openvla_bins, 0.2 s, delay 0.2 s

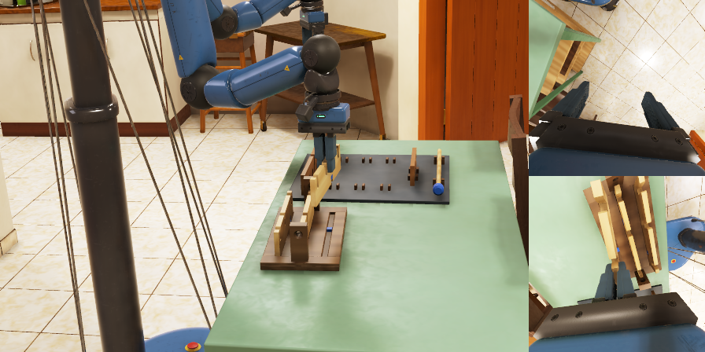R 124 -23 1645, 7 94 33, -95 -4 30, 9. L 146 -372 2462, 6 94 34, -25 -32 92, 94. Base. Camera 705, -6 -94 -34

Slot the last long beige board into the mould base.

128 129 128 128 126 129 1 128 128 128 128 128 128 255 128 128 128
